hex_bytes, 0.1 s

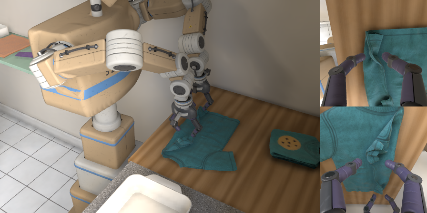R 92 745 887, 10 98 18, -86 -1 52, 44, tips 0 -31 146, 0 30 146. L 160 759 1066, 10 98 18, 86 1 -52, 32, tips 0 24 146, 0 -24 147. Base. Camera 1720, 0 58 81, 100 0 0

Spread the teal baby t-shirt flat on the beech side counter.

821808828800800800A628008008008008008008087F5831800800800BFF800800800800800800800800800
